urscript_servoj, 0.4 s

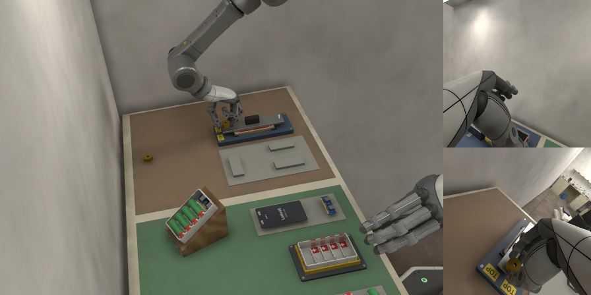R joints 27 76 -69 48 -75 88 -10, 326 -684 52, -1 0 -100, -95 33 1, 19, tips 15 30 134, 26 66 135, 6 66 136, -11 44 66. L joints 18 25 -38 127 -15 -59 90, 611 68 340, 53 -61 -59, -85 -35 -40, 104, tips 9 10 133, 25 -112 135, 7 -113 135, -11 -113 131. Torso joints 915. Base. Camera 1149 425 944, -48 -66 -58, -76 64 -10
servoj([0.4699, 1.3221, -1.2019, 0.8389, -1.3142, 1.5339, -0.1678]) # right
rq_move(208) # right
set_thumb([0.015, 0.030, 0.134]) # right
set_index([0.026, 0.066, 0.135]) # right
set_middle([0.006, 0.066, 0.136]) # right
set_ring([-0.011, 0.044, 0.066]) # right
servoj([0.3067, 0.4374, -0.6664, 2.2082, -0.2644, -1.0285, 1.5681]) # left
rq_move(0) # left
set_thumb([0.009, 0.010, 0.133]) # left
set_index([0.025, -0.112, 0.135]) # left
set_middle([0.007, -0.113, 0.135]) # left
set_ring([-0.011, -0.113, 0.131]) # left
set_torso([0.915])
set_base([0.000, 0.000, 0.0000])

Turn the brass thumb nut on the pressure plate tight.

servoj([0.2684, 1.2809, -1.0015, 0.6470, -0.8466, 1.5185, 0.3564]) # right
rq_move(244) # right
set_thumb([0.016, 0.045, 0.130]) # right
set_index([0.024, 0.058, 0.132]) # right
set_middle([0.006, 0.057, 0.132]) # right
set_ring([-0.011, 0.045, 0.061]) # right
servoj([0.3063, 0.4374, -0.6660, 2.2074, -0.2646, -1.0273, 1.5684]) # left
set_base([0.000, 0.000, 0.0003])
